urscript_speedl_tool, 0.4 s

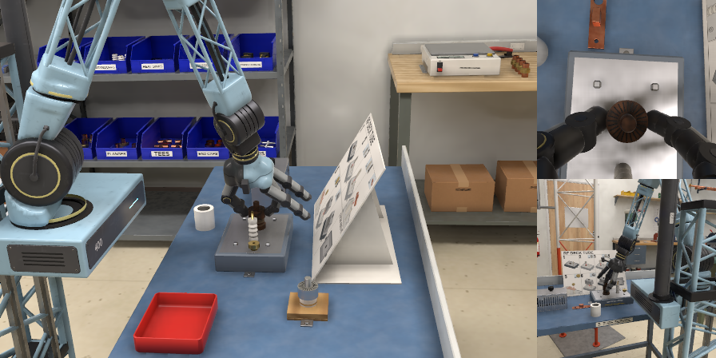R -55 626 1429, 8 91 40, 99 -3 -12, 35, tips 0 -30 176, 30 121 160, 0 28 178, -30 120 160. Camera 1520, -1 36 93, 100 4 0

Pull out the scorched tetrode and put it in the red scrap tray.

speedl(in_tool([0.020, 0.001, -0.057, 0.00, 0.00, 0.00]), a=5)
rq_move(223)
set_thumb([0.000, 0.015, -0.008])
set_index([0.000, -0.023, 0.016])
set_middle([0.000, -0.019, -0.013])
set_ring([0.000, -0.023, 0.014])
